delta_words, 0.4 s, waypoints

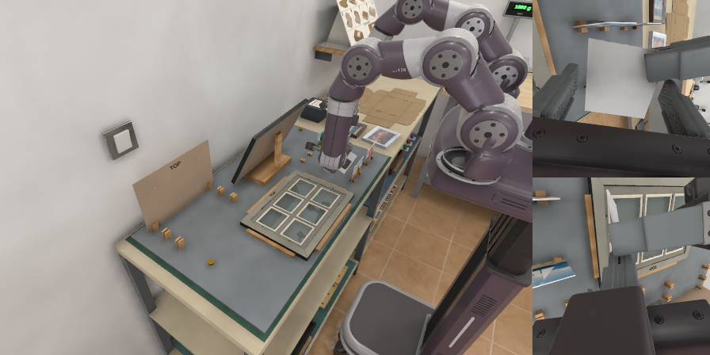R 257 587 929, -20 84 -50, -33 -54 -77, 1. L 260 615 896, 33 54 77, 53 -78 32, 92. Base. Camera 758, 0 62 79, 100 0 0

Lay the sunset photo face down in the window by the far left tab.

R right 0 close 1 L right 0 close 19 B500500500
